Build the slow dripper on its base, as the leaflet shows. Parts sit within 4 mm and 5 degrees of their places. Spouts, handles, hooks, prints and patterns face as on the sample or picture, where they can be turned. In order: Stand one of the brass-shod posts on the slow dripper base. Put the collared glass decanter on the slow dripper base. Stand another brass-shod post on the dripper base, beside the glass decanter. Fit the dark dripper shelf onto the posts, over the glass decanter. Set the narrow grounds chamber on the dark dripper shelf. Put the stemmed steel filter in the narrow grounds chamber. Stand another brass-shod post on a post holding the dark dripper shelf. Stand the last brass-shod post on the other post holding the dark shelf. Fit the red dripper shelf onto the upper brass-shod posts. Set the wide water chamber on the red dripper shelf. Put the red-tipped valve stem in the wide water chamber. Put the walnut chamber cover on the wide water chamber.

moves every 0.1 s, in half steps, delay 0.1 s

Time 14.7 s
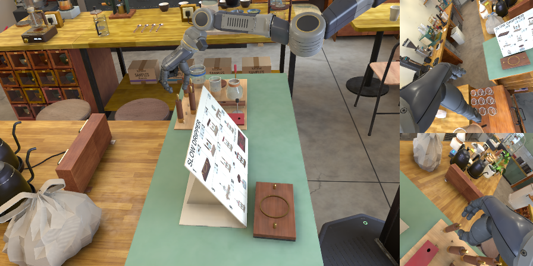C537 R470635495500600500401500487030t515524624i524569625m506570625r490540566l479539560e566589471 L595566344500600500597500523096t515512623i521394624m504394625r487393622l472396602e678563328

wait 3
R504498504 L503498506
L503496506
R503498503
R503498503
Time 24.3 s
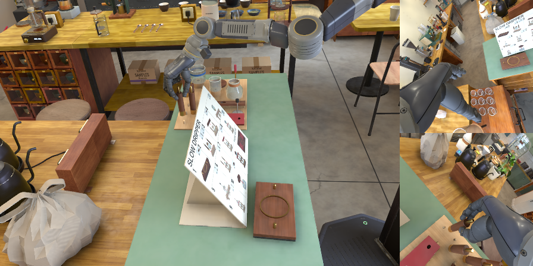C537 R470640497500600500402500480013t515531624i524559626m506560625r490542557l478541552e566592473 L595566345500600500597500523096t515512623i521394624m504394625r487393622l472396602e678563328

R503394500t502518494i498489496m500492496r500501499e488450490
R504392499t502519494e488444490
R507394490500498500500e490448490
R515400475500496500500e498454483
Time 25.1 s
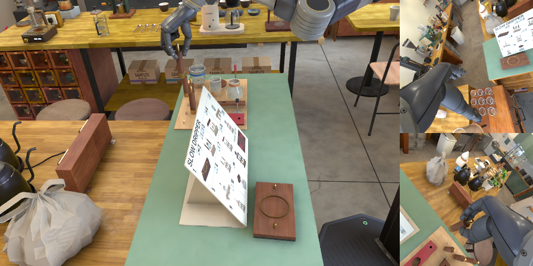C537 R477598482499600500404499474012t514531624i525558626m506560624r490543556l478542551e568573461 L595566345500600500597500523096t515512623i521394624m504394625r487393622l472396602e678563328

R545470411500488497500
R545478408499488499500
R546486409500488500500
R548494408500488500500e547504453
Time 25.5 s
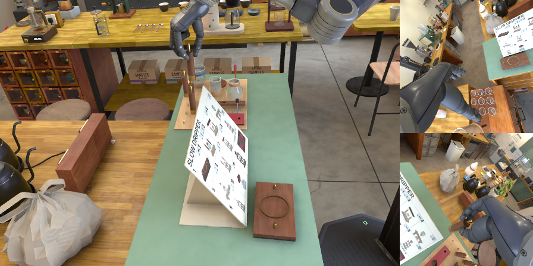C537 R487594461499600500406499465012t514531624i525558626m506560624r490543556l478542551e577573449 L595566345500600500597500523096t515512623i521394624m504394625r487393622l472396602e678563328

R547498407500488500500
R547502407500488500500
R548506408500488500500
R548508408499488499500e546508470
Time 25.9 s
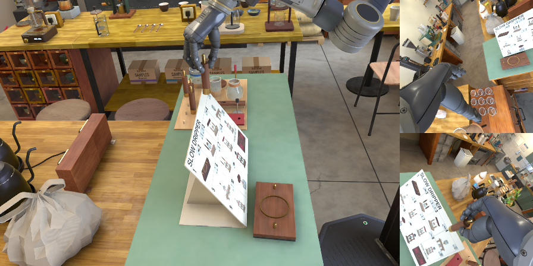C537 R496594443499600501409499458012t514531624i525558626m506560624r490543556l478542551e585575442 L595566345500600500597500523096t515512623i521394624m504394625r487393622l472396602e677563328

R547510407499488499500t503519493i497490496e546506473
R547512407499488499500e546506476
R546516409500488500500
R546518409500488500500
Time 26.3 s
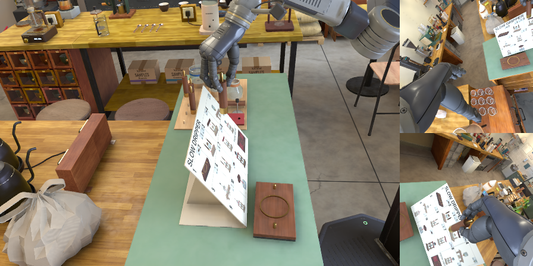C537 R507597419500600500414500449012t515531624i524559626m506560625r490543556l478542551e598578435 L595566345500600500597500523096t515512623i521394624m504394625r487393622l472396602e677563328

R546522409500488500500
R546528412500488500500e536512488
R545530414499490501500e534510490
R544536415497490500500e530512494
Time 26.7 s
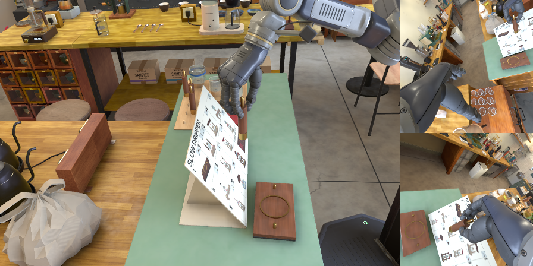C537 R517603399500600500419500442012t515531624i524559626m506560625r490543556l478542551e606581433 L595566345500600500597500523096t515512623i521394624m504394625r487393622l472396602e677562328

R542546416499490499500e523516498
R542556422500490500500e518520499
R537562429499490501500e516522502
R531574440499492501500e511526506
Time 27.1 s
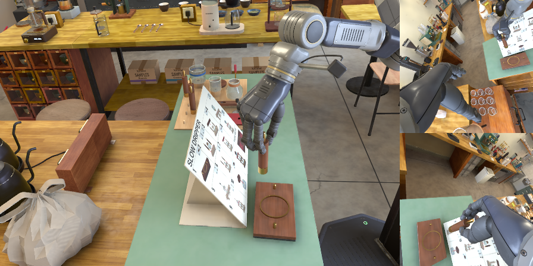C537 R525615381500600500423500436012t515531624i524559626m506560625r490543556l478542551e611585432 L595566345500600500597500523096t515512623i521394624m504394625r487393622l472396602e677562328

R525584454500494500500e504530510
R518586472499496499500e500532511
R510578488e498530513
R503556497499500501500e498522510
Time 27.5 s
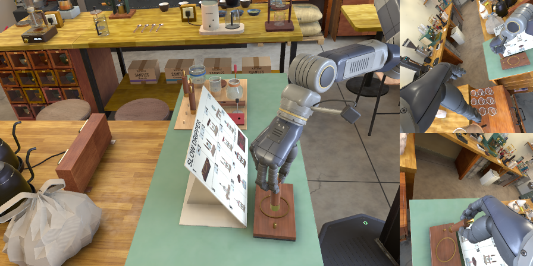C537 R529634373500600500425500433012t515531624i524559626m506560625r490543556l478542551e612592434 L595566345500600500597500523096t515512623i521394624m504394625r487393622l472396602e677562328

R501532501
R501516504
R503506503
R503502503
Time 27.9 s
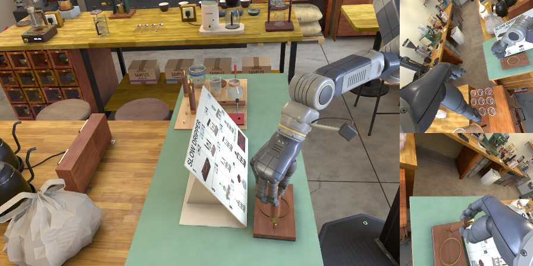C537 R529639373500600500425500433012t515531624i524559626m506560625r490543556l478542551e612594435 L595566345500600500597500523096t515512623i521394624m504394625r487393622l472396602e677562328

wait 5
R501496504
hold
hold
hold
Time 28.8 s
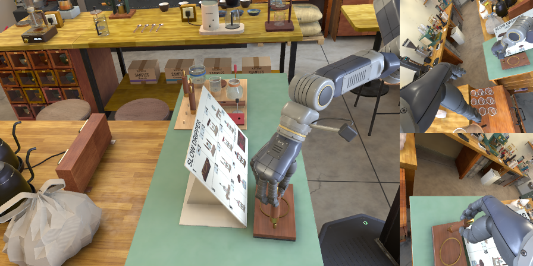C537 R529639373500600500425500433012t515531624i524559626m506560625r490543556l478542551e612594435 L595566345500600500597500523096t515512623i521394624m504394625r487393622l472396602e677563328

R503500500t503518494i498489496m499491496
R503502500
R503506500
R503512503
R504514504
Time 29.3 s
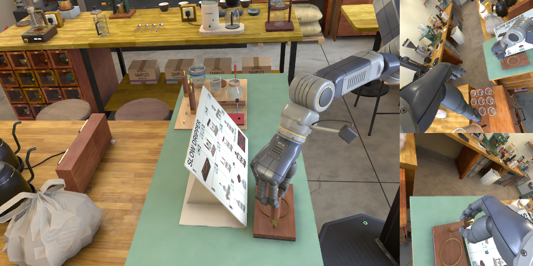C537 R529641372500600500425500433012t515531624i524558626m506559624r490543556l478542551e611595436 L595566345500600500597500523096t515512623i521394624m504394625r487393622l472396602e677563328

R505512506
R507508504
R505508506
R505508506
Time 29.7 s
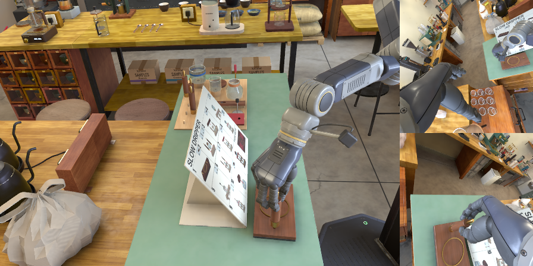C537 R530643373500600500425499433012t515531624i524558626m506559624r490543556l478542551e612596436 L595566345500600500597500523096t515512623i521394624m504394625r487393622l472396602e677562328

hold
hold
R501504504
Rt502522493i497487495m500490496
R503510506t503529489i497484493m500487494
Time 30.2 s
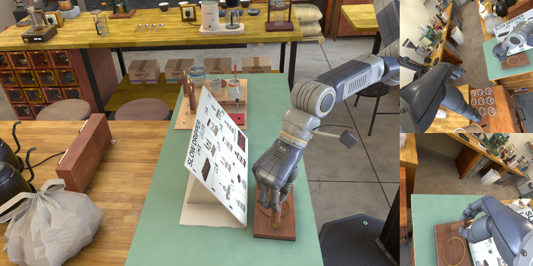C537 R530643373499600499425499433012t515531624i524558626m506559624r490543556l478542551e612596436 L595566345500600500597500523096t515512623i521394624m504394625r487393622l472396602e677563328

R504514504t503530488i497483493
R504516504m499486493
R503516506
R503516506t504530487
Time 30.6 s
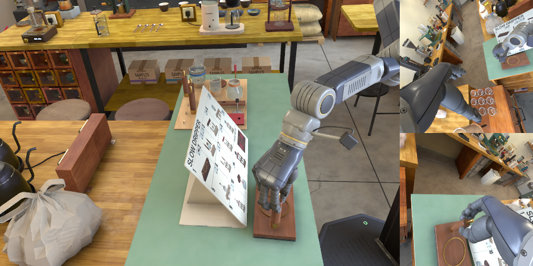C537 R530644373499600499425499433011t514532624i525557625m506559624r490543556l478542551e612597437 L595566345500600500597500523096t515512623i521394624m504394625r487393622l472396602e677563328

hold
hold
hold
R504512504
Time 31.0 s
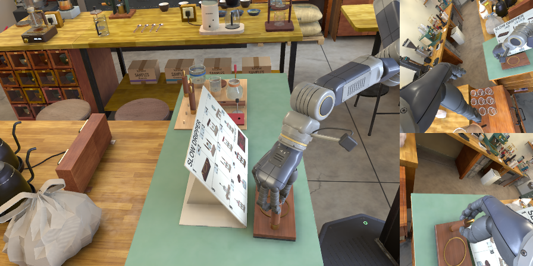C537 R530645373499600499425499433011t514532624i525557625m505559624r490543556l478542551e612597437 L595566345500600500597500523096t515512623i521394624m504394625r487393622l472396602e677563328

R504516504
R504518504
R503516506
R504514504
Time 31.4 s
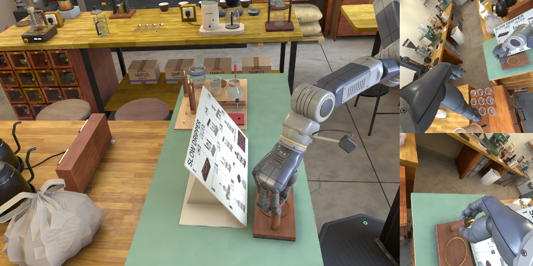C537 R530646373499600499425499434011t514532624i525557625m505559624r490543556l478542551e612597437 L595566345500600500597500523096t515512623i521394624m504394625r487393622l472396602e677563328

R504514504
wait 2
R504510504
R504508504t503523492i496488495m500489495
R504504504t501508498i499496499m500496499
R504502504t500499500i500501500m500501500
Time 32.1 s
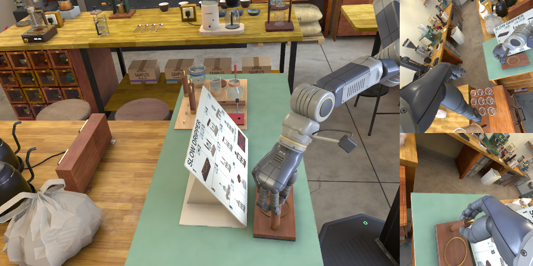C537 R530646373499600499425499434011t514532624i524558625m505559624r490543556l478542551e612597437 L595566345500600500597500523096t515512623i521394624m504394625r487393622l472396602e677563328

R504500502t500498500i501502500m500502500
Rt500498500i500503500m500503500
Rt500497500i500504500m500504500
Rt501493500i500510500m501509501r500500503l500498504
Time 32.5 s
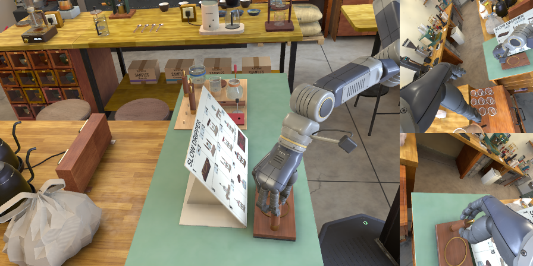C537 R530646373500600500425500433018t514528624i525561625m505563624r490543556l478542551e612597437 L595566345500600500597500523096t515512623i521394624m504394625r487393622l472396602e677563328

Rt501495500i499508500r500499504l500499503
R501498504m501504500r500498507l501498506
Ri499502500r500499504l501499504
Rr500501503l500500503
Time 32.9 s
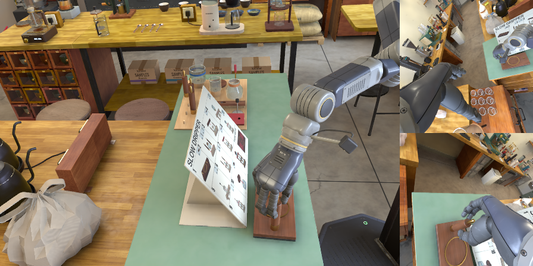C537 R530646373500600500425500433031t515524624i524569625m506570625r490541563l479539557e612597437 L595566345500600500597500523096t515512623i521394624m504394625r487393622l472396602e677562328

R501490504r500500502l500500502
R501476504r500500502
R503456509m500500501
R502438520r500499501l501500501e510478488
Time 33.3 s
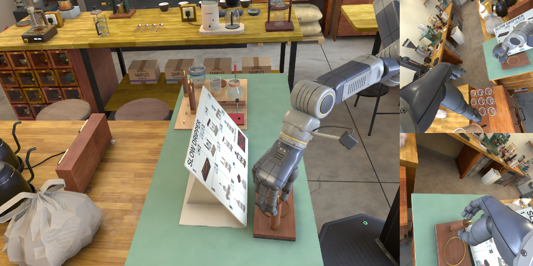C537 R530641373500600500425500433031t515523624i524570625m506570625r490541565l478539559e613596436 L595566345500600500597500523096t515512623i521394624m504394625r487393622l472396602e677562328

R499432540r500499501
R498434565
R496446586
R497460599
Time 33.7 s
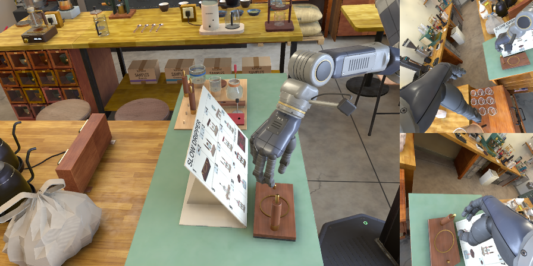C537 R529628386499600500425499433031t515523624i524570625m506570626r490540566l479539560e617595435 L595566345500600500597500523096t515512623i521394624m504394625r487393622l472396602e677562328

R496472606t500492501i500509500m500509500e508510503
R495480609501502499500t500489501i500512500m500512500e503508503
R495488612i500509500e496512507
R494492613e487514510
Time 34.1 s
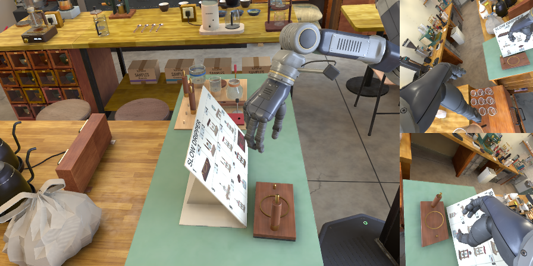C537 R528623409500600500425499434051t515514625i524580625m506580626r490540566l479539560e618598436 L595566345500600500597500523096t515512623i521394624m504394625r487393622l472396602e677562328

R494496613e483514511
R495500612500502500500e478512512
R494502610e473512512
R494504610e466510513
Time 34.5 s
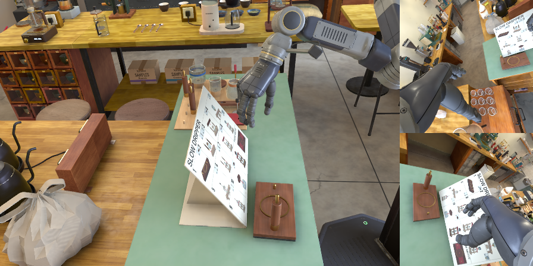C537 R527623433499600500424499435053t515513625i524581625m506582626r490540566l479539560e614601438 L595566345500600500597500523096t515512623i521394624m504394625r487393622l472396602e677563328

R495506612e458508517
R495508612e456508520
R494510610501502499500
R495510609
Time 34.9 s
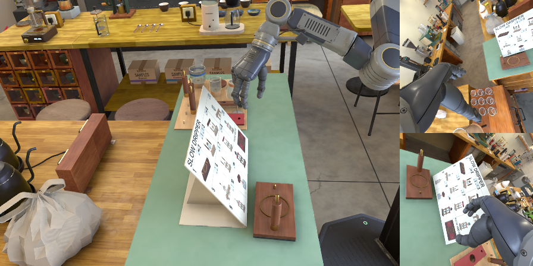C537 R525625457499600500424500435053t515513625i524581625m506582626r490540566l479539560e604603443 L595566345500600500597500523096t515512623i521394624m504394625r487393622l472396602e677563328

R495510609
R495510612e441502536
R495512612500502500500e439498541
R495514609e439500546
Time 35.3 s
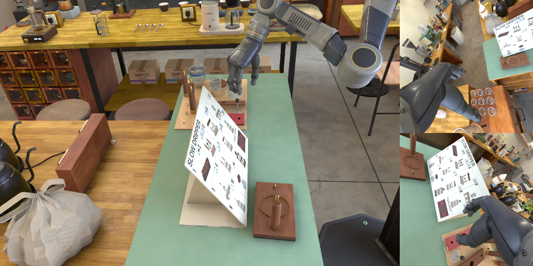C537 R524627477500600500423500436053t515513625i524581625m506582626r490540566l479539560e595604449 L595566345500600500597500523096t515512623i521394624m504394625r487393622l472396602e677563328

R495516609e439504555
R495516609e442502561
R495518609500502500500
R495520609
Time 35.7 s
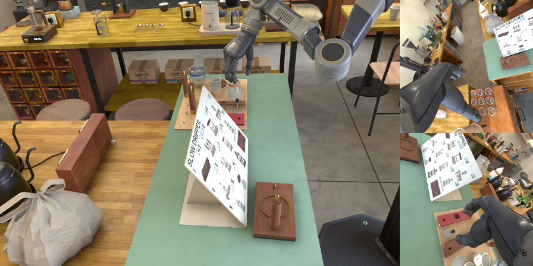C537 R522631504500600500423500436053t515513625i524581625m506582626r490540566l479539560e579604464 L595566345500600500597500523096t515512623i521394624m504394625r487393622l472396602e677563328

R496524606
R496530606500502500500e460498574
R497536596
R498540579
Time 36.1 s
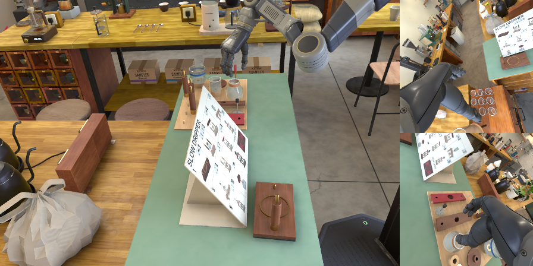C537 R521638526500600500422500437053t515513625i524581625m506582626r490540566l479539560e570605480 L595566345500600500597500523096t515512623i521394624m504394625r487393622l472396602e677563328

R498538554
R499532525
R501522507
R501512501
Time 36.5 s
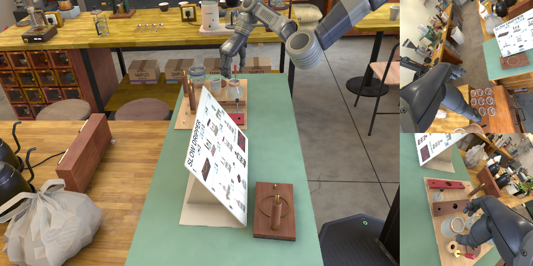C537 R521645533500600500422500437053t515513625i524581625m506582626r490540566l479539560e570607486 L595566345500600500597500523096t515512623i521394624m504394625r487393622l472396602e677563328

hold
hold
R503500503
hold
hold
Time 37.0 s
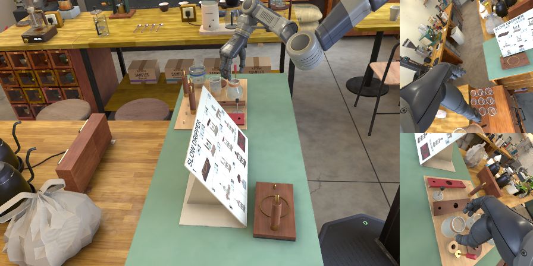C537 R521646534500600500422500437053t515513625i524581625m506582626r490540566l479539560e570607486 L595566345500600500597500523096t515512623i521394624m504394625r487393622l472396602e677563328

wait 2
R501500499
hold
R503500500
R503500500
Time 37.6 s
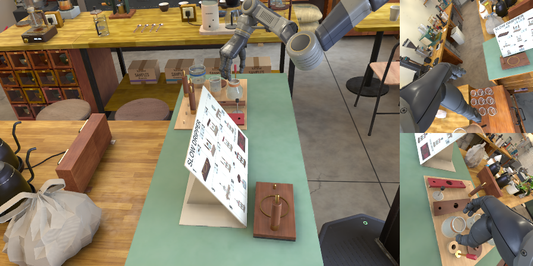C537 R521646533500600500422500437053t515513625i524581625m506582626r490540566l479539560e570608486 L595566345500600500597500523096t515512623i521394624m504394625r487393622l472396602e677563328

hold
R501502501
R500514500
R499528499499500501500t500506500i500496500m500495500
R499536499i500495500e507506496
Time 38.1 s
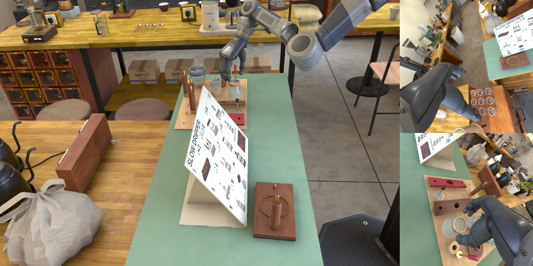C537 R520648533500600500422500437053t515513625i524581625m506581626r490540566l479539560e571608486 L595566345500600500597500523096t515512623i521394624m504394625r487393622l472396602e677563328

R500534500t500506500i500495500m500494500
R501520501t500505500i500495500m500494500
Rt500505500i500495500m500494500
Rt500506500i500495500m500494500
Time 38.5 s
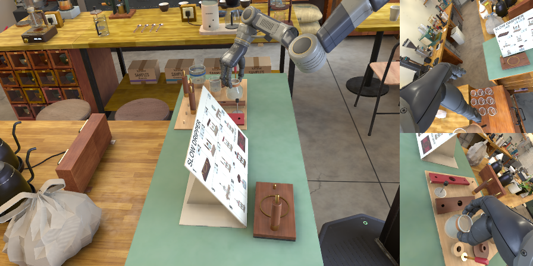C537 R520654533499600500422499437037t515521625i524573626m506573626r490540566l479539560e572610486 L595566345500600500597500523096t515512623i521394624m504394625r487393622l472396602e677563328

Rt500501499i500494500m500499499
Rt501506498i500498499m500497498
R501500501t501514497i499496499m500494498r500500498l500500498
Rt502519496i499494498m500493498r500500497
Rt501517497m500492498r500500497l501500497
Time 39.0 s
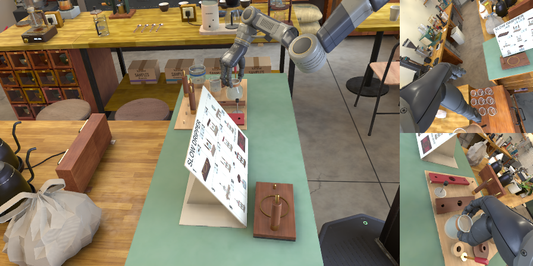C537 R520654533499600500422499437035t515522624i524572625m506572625r490540565l479539558e572610486 L595566345500600500597500523096t515512623i521394624m504394625r487393622l472396602e677563328

Ri499492499r500500497
Rr500500497l501501497
Rt501516496i499492498r500500497
Rt501517496i499492498r500500497l500500498
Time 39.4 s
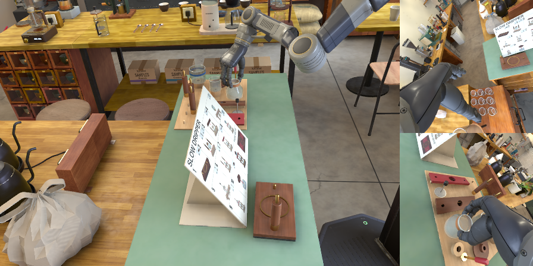C537 R520654533499600500422499437034t515522625i524572626m506572625r490540561l479540555e572610486 L595566345500600500597500523096t515512623i521394624m504394625r487393622l472396602e677563328

Rr500501497l500500498
Rm500491497l500500498
R503496500t501518495i499491498l500501498
R503484500r499501498
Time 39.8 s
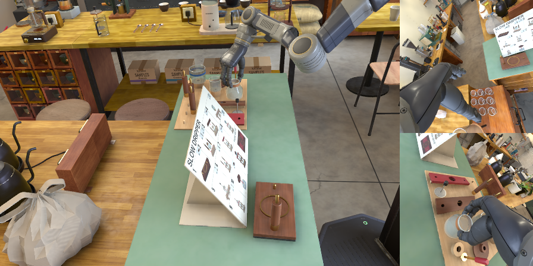C537 R520654533499600500422499437034t515522625i524572625m506572625r490541558l479540552e572610486 L595566345500600500597500523096t515512623i521394624m504394625r487393622l472396602e677563328

R500470500
R500452494
R505438485500502500500t501518496r500502499l500501499
R505434462e495478466
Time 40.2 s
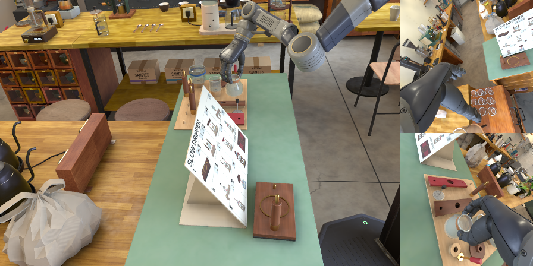C537 R520646531499600500422499438034t515523624i524572625m506572625r490542556l479541551e571607484 L595566345500600500597500523096t515512623i521394624m504394625r487393622l472396602e677563328

R507442438499502499500e506482448
R509454417499504499500e522490433
R511466404e535498423
R510476400500502500500e545500422
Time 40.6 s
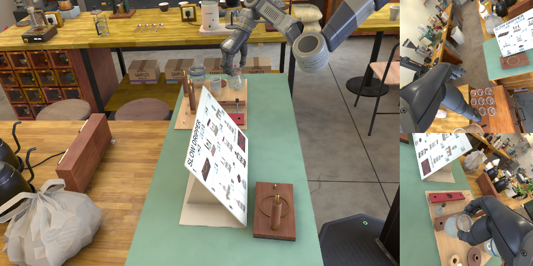C537 R521635516499600500420499439034t515522624i524572625m506572625r490543556l478542551e575605470 L595566345500600500597500523096t515512623i521394624m504394625r487393622l472396602e677563328

R511484398500504500500e554502427
R511488398e561502431
R511492398500504500500e564502437
R511498398e570502443
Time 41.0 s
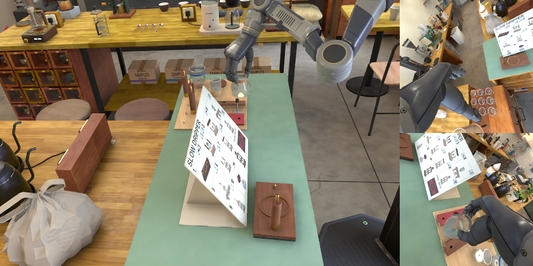C537 R523631493499600500419499441034t515522624i524572625m506571625r490543556l478542551e588605455 L595566345500600500597500523096t515512623i521394624m504394625r487393622l472396602e677563328

R510500397499502499500e571502450
R509502398499504499500e571500455
R509504398499504501500e572500462
R510504397499504501500e570500470
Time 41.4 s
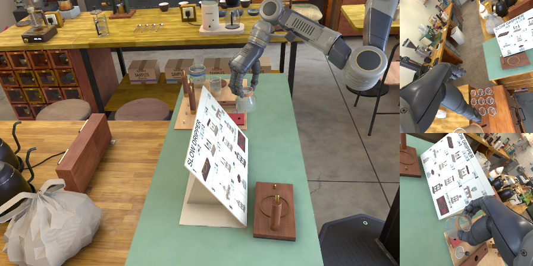C537 R525632470500600500417500444034t515522624i524572625m506571625r490543556l478542551e604606445 L595566345500600500597500523096t515512623i521394624m504394625r487393622l472396602e677563328

R511504398e564498475
R511506398500502500500e560496479
R510506397500504500500e554494482
R510508397e547494486
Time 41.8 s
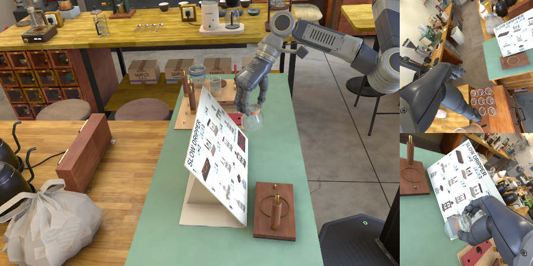C537 R527633447500600500416500446034t515522624i524572625m506571625r490543556l478542551e617605440 L595566345500600500597500523096t515512623i521394624m504394625r487393622l472396602e677563328

R511508398499504501500e541494488
R511508398e534490490
R511510398500504500500e527488491
R510512400e517488492
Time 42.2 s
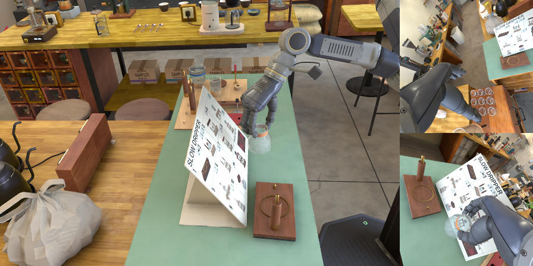C537 R529636424500600500415500448034t515522624i524572625m506571625r490543556l478542551e625603438 L595566345500600500597500523096t515512623i521394624m504394625r487393622l472396602e677562328

R510514400499504501500e512488492
R510516400e506488492
R510520403499502501500e497488494
R509524417500502500500e490490495
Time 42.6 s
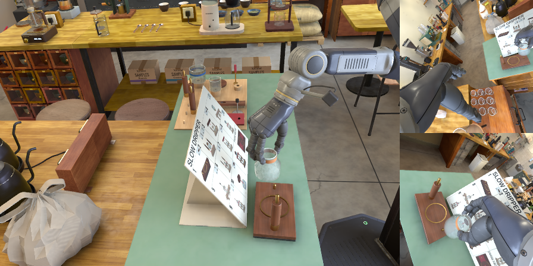C537 R531639404500600500414500450034t515522624i524572625m506571625r490543556l478542551e627601436 L595566345500600500597500523096t515512623i521394624m504394625r487393622l472396602e677563328

R508526435500504500500e489494497
R505526465
R502520487499500501500
R501512499
